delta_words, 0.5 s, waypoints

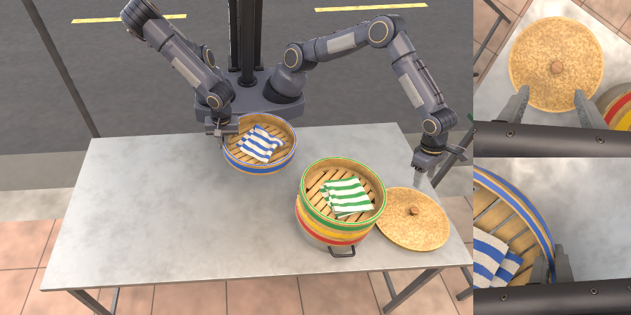R -67 828 775, 0 100 0, -100 0 0, 7. L 598 850 626, 14 97 -19, -84 2 -54, 61. Base. Camera 1796, -2 76 65, 100 2 0

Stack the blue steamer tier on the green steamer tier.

R right 6 up 52 away 8 cw 12 close 7 L right 0 tipaway 0 B500500500
